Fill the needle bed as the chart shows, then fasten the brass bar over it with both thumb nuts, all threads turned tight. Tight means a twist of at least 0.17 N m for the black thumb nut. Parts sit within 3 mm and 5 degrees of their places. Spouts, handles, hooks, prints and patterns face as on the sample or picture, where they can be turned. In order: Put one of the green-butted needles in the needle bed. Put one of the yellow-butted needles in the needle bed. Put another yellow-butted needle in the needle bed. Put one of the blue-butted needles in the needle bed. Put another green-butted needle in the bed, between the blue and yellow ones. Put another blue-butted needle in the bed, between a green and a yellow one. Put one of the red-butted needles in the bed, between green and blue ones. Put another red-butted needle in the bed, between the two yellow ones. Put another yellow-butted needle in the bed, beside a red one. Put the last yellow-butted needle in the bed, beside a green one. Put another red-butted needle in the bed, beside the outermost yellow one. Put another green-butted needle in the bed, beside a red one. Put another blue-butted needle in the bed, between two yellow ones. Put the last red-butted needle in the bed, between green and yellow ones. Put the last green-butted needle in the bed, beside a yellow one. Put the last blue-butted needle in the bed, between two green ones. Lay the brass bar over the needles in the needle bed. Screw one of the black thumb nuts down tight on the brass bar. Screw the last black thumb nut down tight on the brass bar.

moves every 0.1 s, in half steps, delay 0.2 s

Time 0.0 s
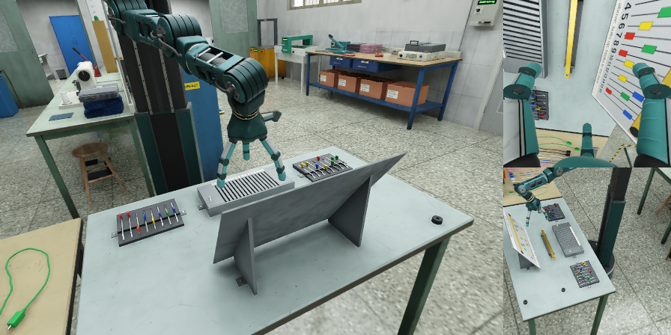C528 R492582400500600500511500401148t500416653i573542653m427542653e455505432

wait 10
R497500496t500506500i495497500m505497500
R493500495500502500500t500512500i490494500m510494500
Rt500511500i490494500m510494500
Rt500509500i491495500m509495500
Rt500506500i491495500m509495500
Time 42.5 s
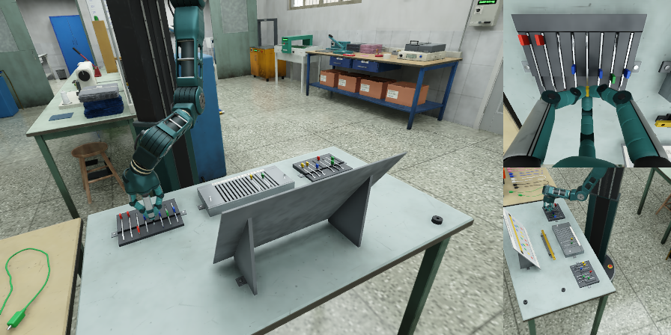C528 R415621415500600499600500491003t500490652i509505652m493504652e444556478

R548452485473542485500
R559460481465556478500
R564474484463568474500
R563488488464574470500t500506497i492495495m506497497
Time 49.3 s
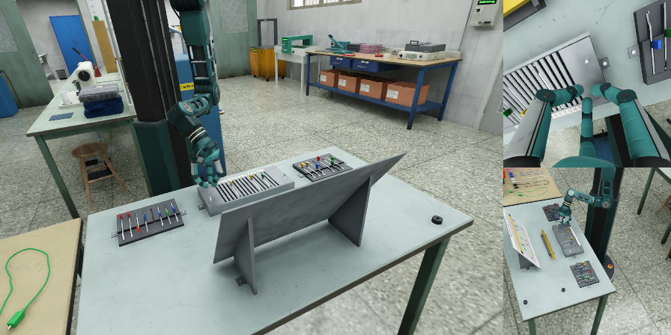C528 R453618446502600496414504551015t500485652i513508652m487508652e451561524

R412502435504560501500
R426506445504552501500
R448516461502536502500
R470526479501520504500
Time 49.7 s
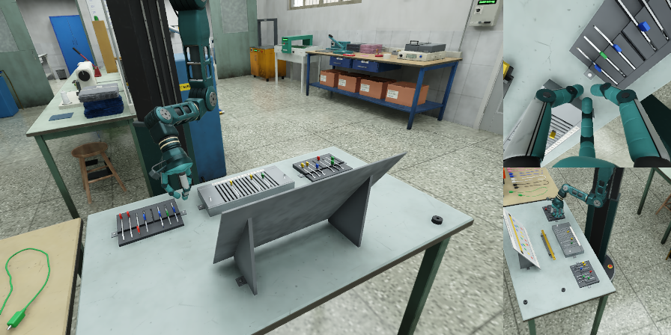C528 R434619432501600499445501584015t500485652i513508652m487508652e449562510

R488534492
R498536498498502502500
R502528500
R500516500500500500500
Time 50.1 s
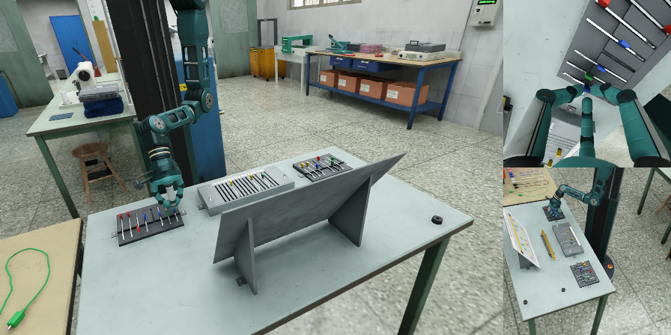C528 R428625428500600500457500590015t500485652i513508652m487508652e446562504

hold
R500500500
hold
hold
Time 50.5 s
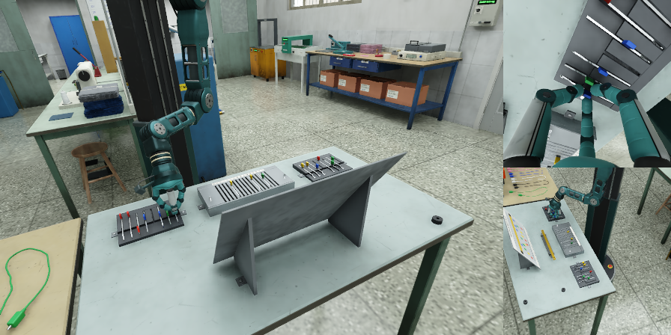C528 R428628428500600500457500590015t500485652i513508652m487508652e446562504

Ri499500500
Rt500504500i496498500m503498500
hold
Rt500504500i496498500m503498500
Rt500504500i496498500m504498500
Rt500499500i496498500m504498500
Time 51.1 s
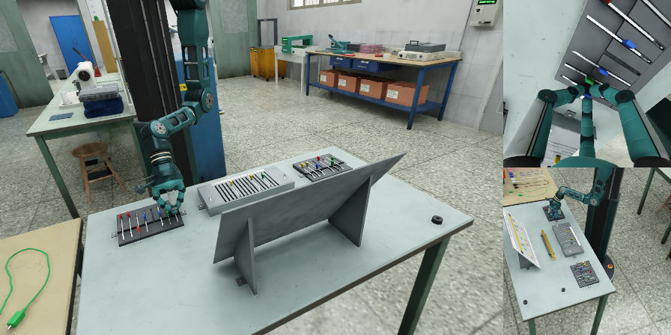C528 R428628428500600500457500590010t500487652i511506652m488507652e446562504

Rt500501500i499499500m501500500
Rt500504498i495497497m504498497
Rt500508496i491495494m508495494
Rt500508496i490494494m509495494
Ri491495494
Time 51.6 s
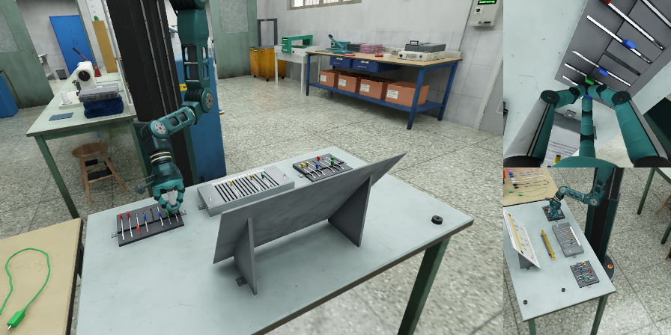C528 R428628428500600500457500590005t500489652i508505653m490506652e446562504

R500496500t500506497
R500490500
R500474502
R500456502
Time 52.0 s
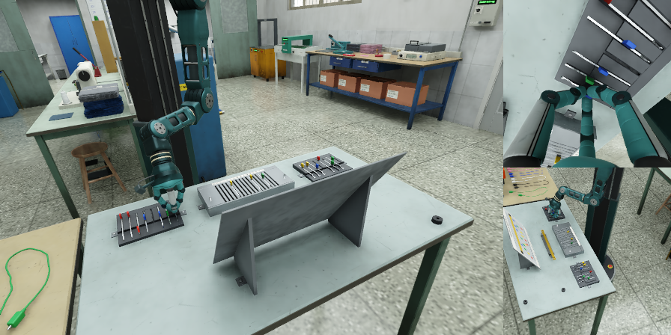C528 R428627428500600500457500590003t500490652i508505652m491505651e446562504

R507448503
R518452509
R543468520
R567484530
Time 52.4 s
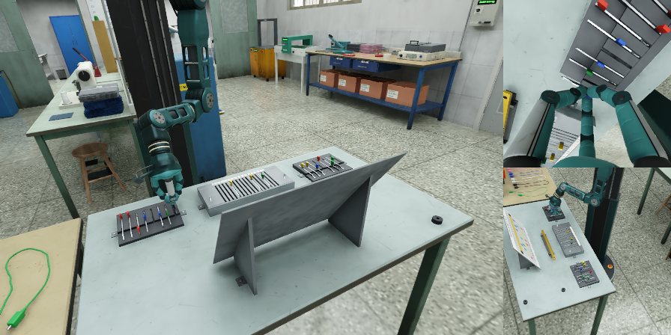C528 R429618428500600500457500590003t500491651i508505652m491505651e447562505

R589496542
R603500548
R603500550
R594500545i491496495
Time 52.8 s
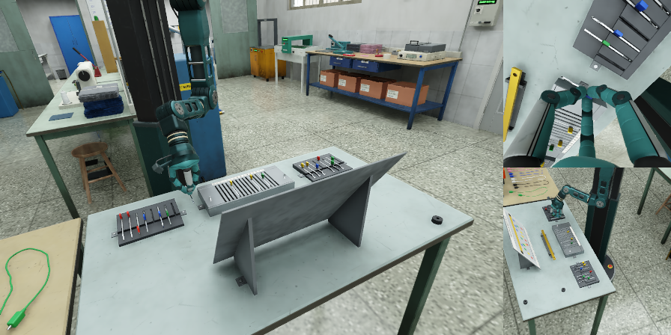C528 R444615435499600500457500590003t500491651i508505652m491505651e450562514

R574504535i491496495
R549508523i491496495m509496495
R527516511i491496495m509496495
R511526504i491497495m509497495
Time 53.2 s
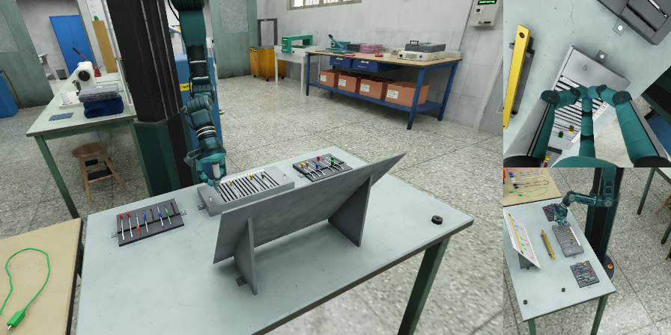C528 R462616444499600500457500590003t500491651i508505652m491505651e447561525

R502524500i491497495m509497496
R500516500i491497495m509497496
Ri490497495m509497496
Ri490497495m509497495
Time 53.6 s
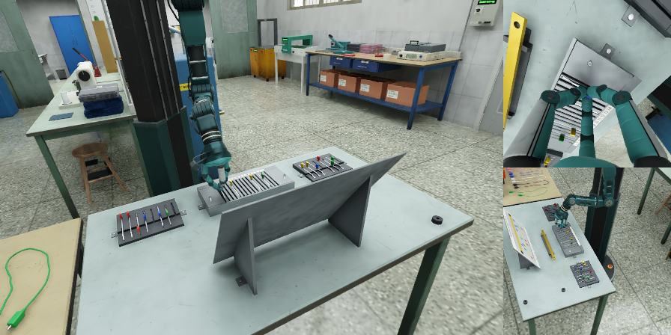C528 R464620445500600500457500590003t500491651i508505652m491505651e446561526

R500500500i490497495m509497495
Ri490497495m509497495
Ri490497495m509497495
Ri490497495m509497496
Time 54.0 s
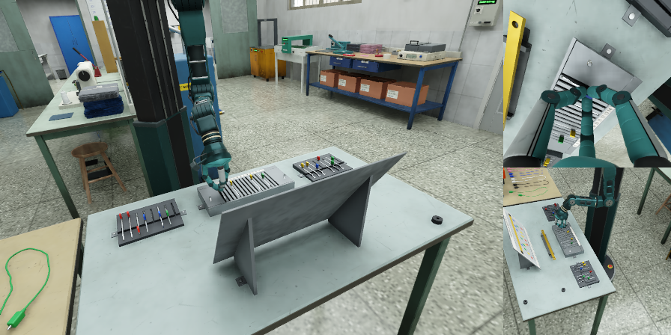C528 R464621445500600500457500590003t500491651i508505652m491505651e446561526

Ri490497495m509497496
R500500498i490497495m509497496
R500502498502500502500i490497495m510497495
R500506498i490497495m510497495
R502510498502500502500i490497495m510497495
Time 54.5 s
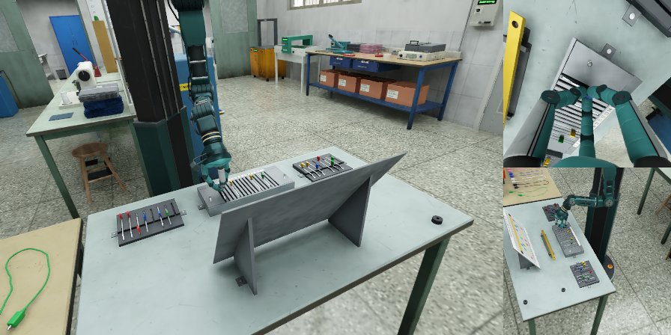C528 R464621445500600500457500590003t500491651i508505652m491505652e446561526

R500510500i490498495m510497495
R500510500i490498495m510497495
R500510500i490498495m510497495
Ri490498495m510497495
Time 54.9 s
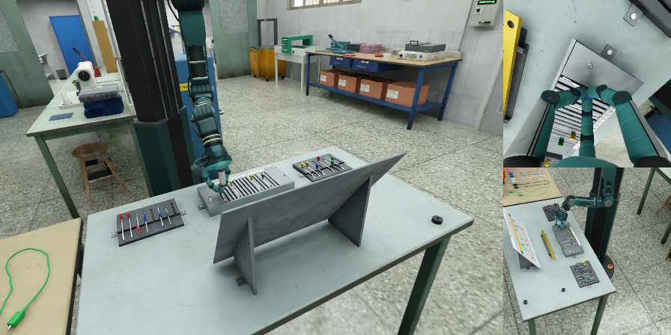C528 R464622444499600502457498590003t500491651i508505652m491505652e446561524

Ri490498495m510497495
Ri490498495m510497495
Ri490498495m510497495
Rt500503499i494499498m506498498
Rt500501500i499500500m501500500
R500502500t500499500i501500500m499500500
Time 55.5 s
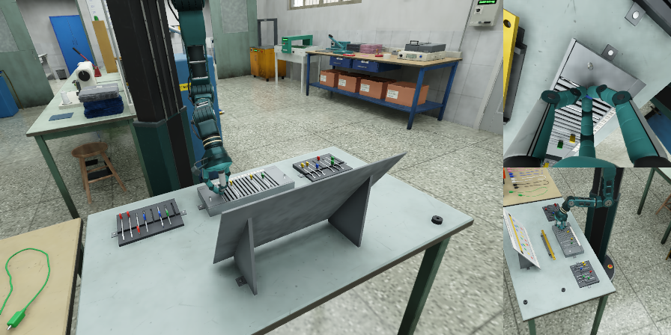C528 R464624444499600502457498590003t500491651i508505652m491505652e446561524

Rt500498500i501501500m499501500
Rt500497499i502501499m498501499
Rt500497500m498501500
Ri502501500
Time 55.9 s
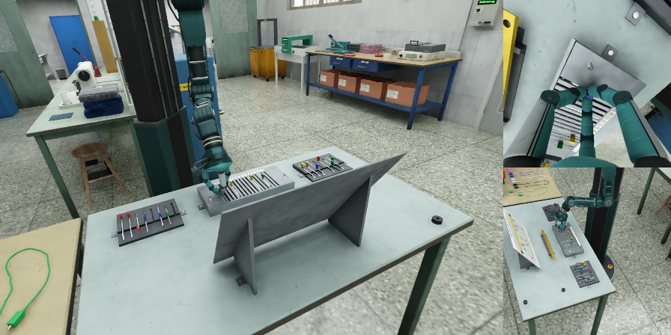C528 R464624444499600502457498590006t500490652i509505652m489506652e446561524

Ri503501500
Rt500498500m499501500
Rt500498500i502501500
R500496500t500498501
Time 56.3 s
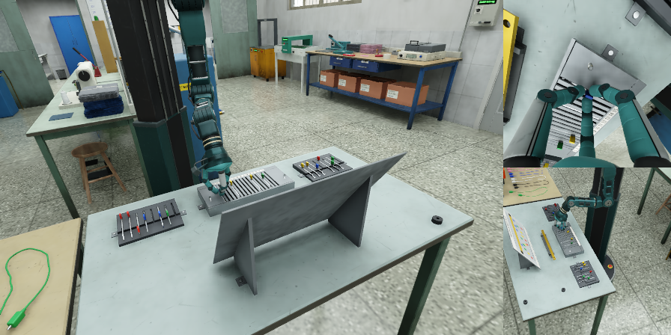C528 R464624444499600502457498590012t500487652i512507652m488507652e446561524

R500492500
R500486500
R500476502
R507472505500498500500m499500501
R520480510500492500500
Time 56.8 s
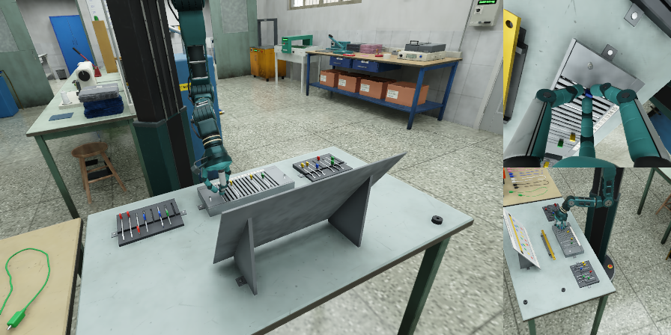C528 R464622444499600502457498590014t500484652i513508652m487507652e446561524

R540490519500484500500
R567496530502472500500
R589500540502462498500
R602502546500456498500
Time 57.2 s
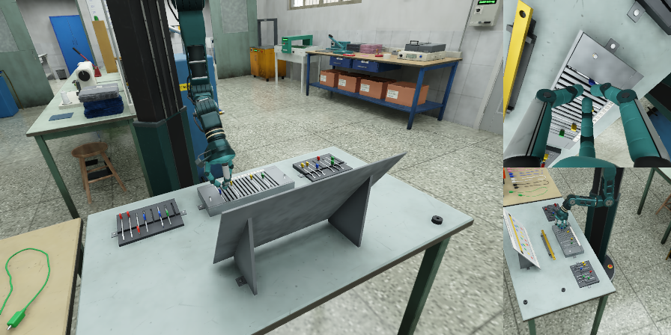C528 R469618446499600501452498588015t500484653i513508652m486508653e445561525

R609502551500454498500
R612500552502454498500
R612500552502454498500
R612500552502452498500
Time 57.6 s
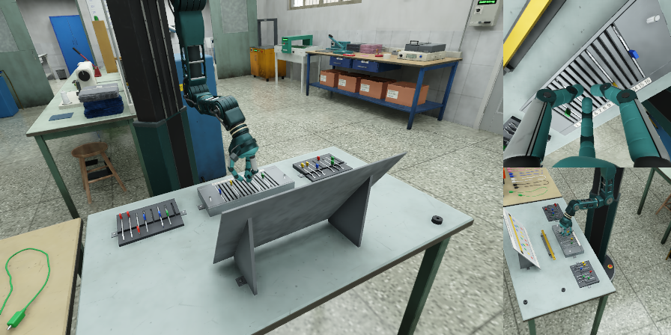C528 R489618455498600501428498570015t500484653i513508652m486508653e441561522

R614502552502452498500
R614500552502452498500
R614500552502454498500
R611500550502454498500
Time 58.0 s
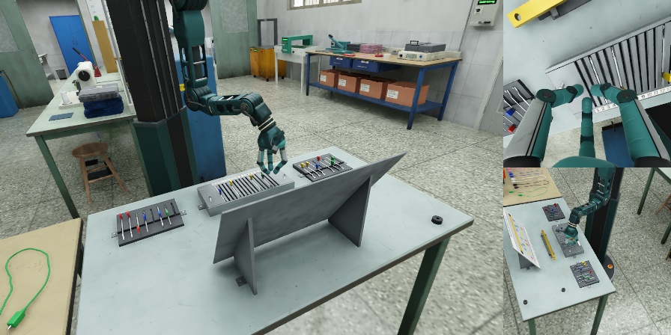C528 R513618466498600501409498541015t500484653i513508652m486508653e445562513

R613500550502454498500
R613500550501452496500
R614500552499452496500
R612500552500454498500
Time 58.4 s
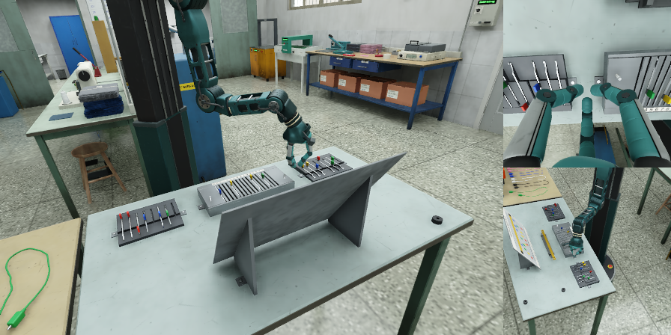C528 R536619477498600500400498509015t500484653i513508652m486508653e459562505

R607500549502456498500
R596500543502460498500
R578506534502466498500
R551516523502478498500
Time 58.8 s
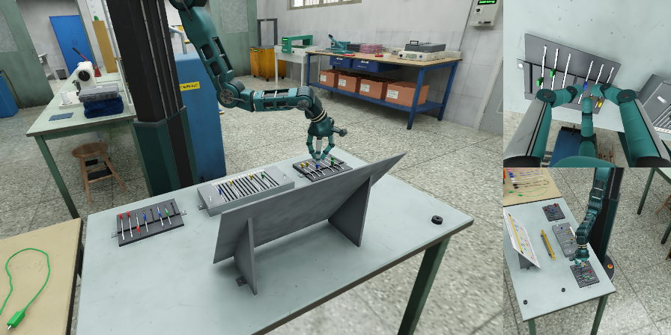C528 R559619488499600500403499475015t500484653i513508652m486508653e479556501

R527528511500488498500
R509536504
R502534500
R500524500
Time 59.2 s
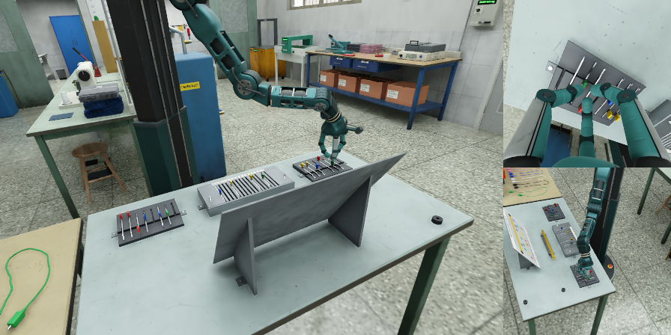C528 R572622493500600500409499458015t500484653i513508652m486508653e493549500

R500512500
R500504500
hold
hold
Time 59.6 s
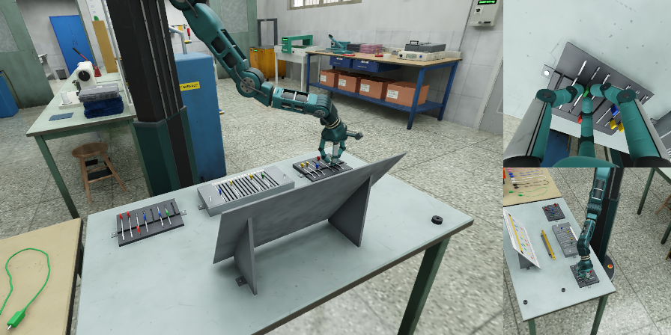C528 R572628493500600500409500458015t500484653i513508652m486508653e495548500

Rt500505500i497498501m505497500
hold
Rt500505500i496498500m505497499
Rt500503500i495497500m506497500
Rt500503498i496498497m505497497
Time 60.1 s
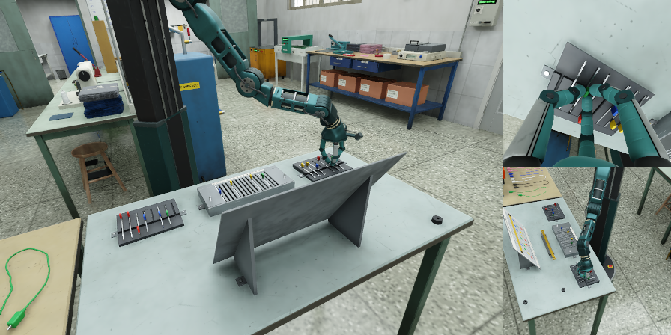C528 R572628493500600500409500458009t500488653i511507653m489506653e495548500

Rt500506496i492495495m508495495
R500498500t500508495i492495494m509495493
R500490500t500508496i493496496m507496495
R500476500t500507497i494496497
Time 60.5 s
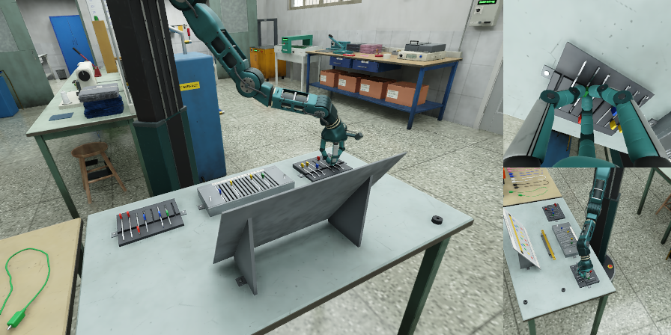C528 R572628493500600500409500458005t500488652i509505652m492505652e495548500

R498458498i495496497m506496497
R497448493498496500500
R490448479492490500500i497497498m506496497
R482458459482480499500i498498499m504496498
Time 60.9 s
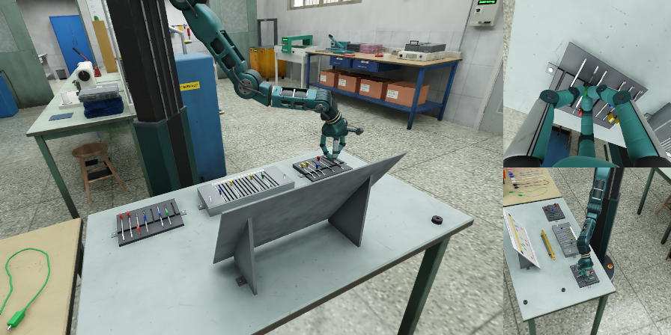C528 R572621493500600499409500457004t500488653i508504651m492505652e493549500

R469470433471466499500t500506497i499498499m503496498
R461478410462452501500i500498499m503496498
R450486396454442505500t500507497i499497499m503496498
R445490392450434507500t500508496i498497499m504495497
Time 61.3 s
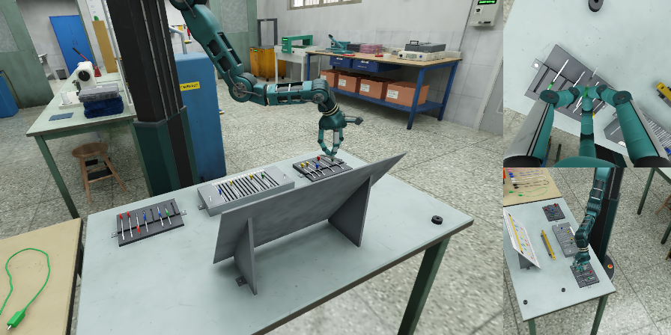C528 R567613482503599484419493442005t500488653i508505651m492505652e488552499

R444492399451430511500t500509496i497496499m504494497
R442494407452426515500i497496498m505494496
R441496415455424521500i498496498m505494496
R440498428458422524500i498496498m504494497
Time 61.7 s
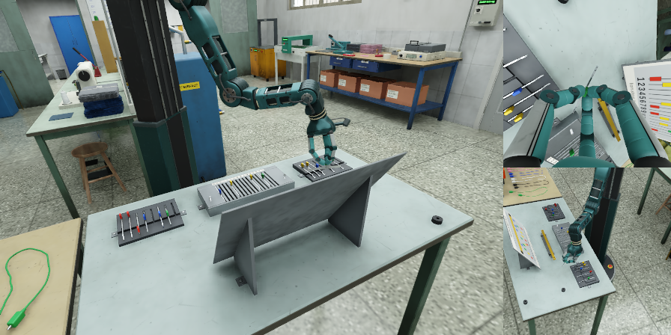C528 R555610459513588454455464418004t500488653i508505652m492505652e481555497

R438500440462420527500i498496498m504494497
R432502454467422533500i498496498m504494497
R430502462472422536500i498496499m504494497
R423504472477422539500i499496499m504494497
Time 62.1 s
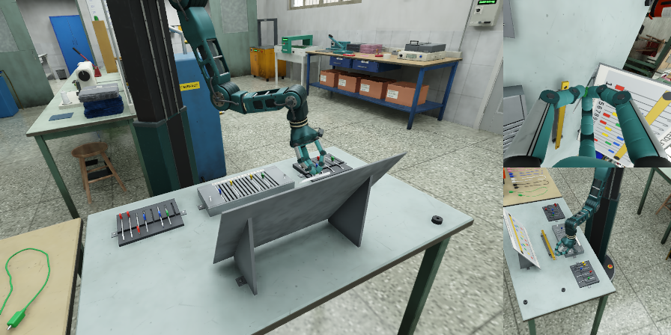C528 R542610444529577442512437423004t500488653i508505651m492505652e472558497

R417506481482422542500i499496499m504493497
R409508491486422545500i499496498m504493497
R400510499493424548500i499496498m503493496
R391510506499426551500i499495499m503493497
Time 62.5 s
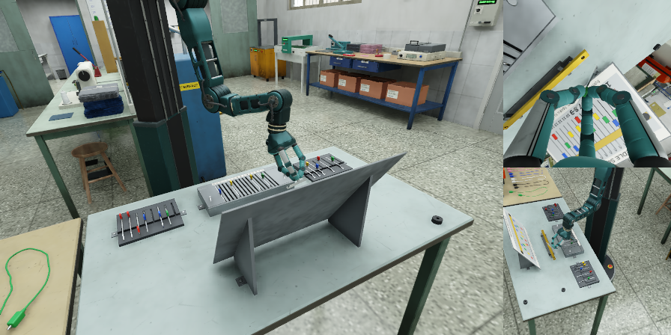C528 R525611439538578450566440456004t500488653i508505652m492505652e464560499

R384508512505430550500i499495499m503493497
R381506518511434547500t500509495i499495499m503493497
R380504525515440546500i499495498m504493497
R384504530518446543500i499495498m504493497
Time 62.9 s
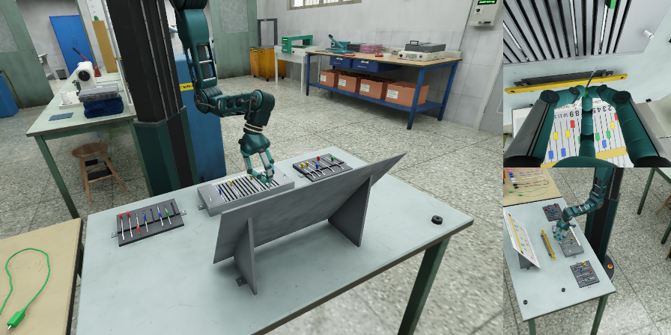C528 R502613442530591471595469499004t500488653i508505652m492505652e455562504

R388506533522454539500i499495498m504493497
R406510532520462533500i499495499m503493497
R431512525515472524500i499495499m503493497
R458516516509484515500i499495499m503493497
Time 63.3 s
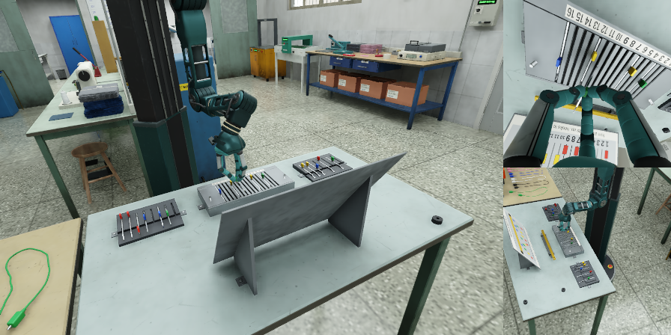C528 R477614449509599492594494533004t500488652i508505651m492505652e449562510

R481524508505492507500t500506497i500497499m502496498
R496526501i500497499m502496498
R500520500i500497499m502496498
R502510500t500507497i500497499m502495498
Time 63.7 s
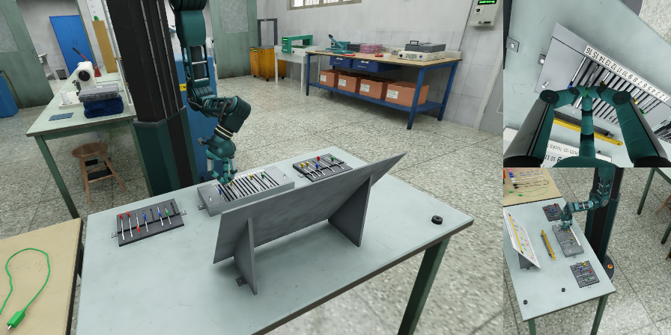C528 R469619452500600500590500543005t500488652i508505652m492505652e446562514

Ri500497499m502495498
Ri500497499m502495498
R500500500i500497499m502495498
Ri500497499m502495498
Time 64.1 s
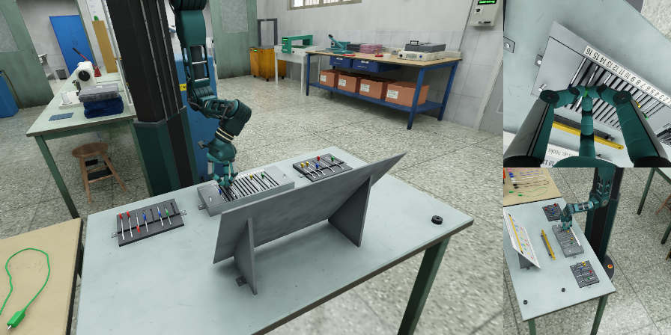C528 R469620452500600499590500543005t500488653i508505651m492505652e446562514

Ri500497499m502495498
Ri500497499m502495498
R500500500498506500500i500497499m502495498
R502502500498518502500i500497500m502495499
R502504500499522504500i500497500m502495499
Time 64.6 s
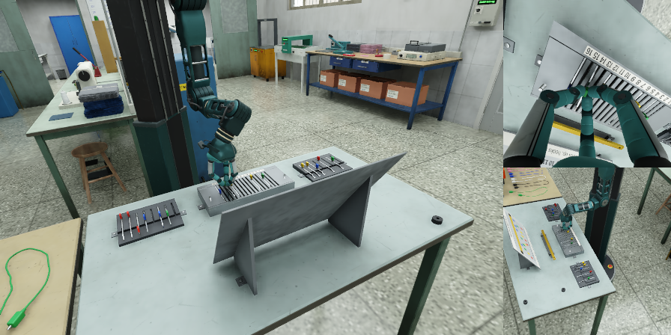C528 R469621452500600499590500543005t500488652i509505651m492505652e446562514

R502508498498514502500t500508496i500497500m502495498
R502510500i498496499m502496498
R500512500i497496498m502496498
R500512500t500504498i496495497m501497498
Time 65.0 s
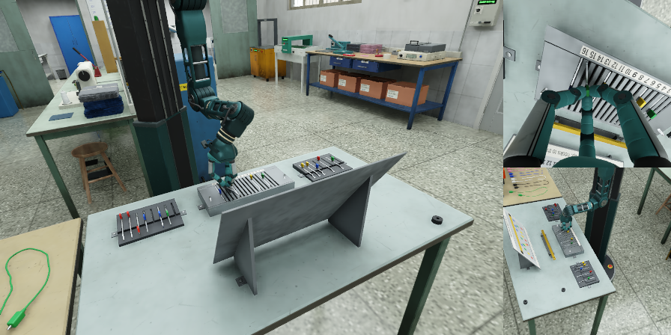C528 R469621452498600498595502532004t500491651i510506652m492504652e448562512

Ri495494496m502497498
Rt500504498i494494496m503496498
Ri493493495m506496496
R498502502i493493496
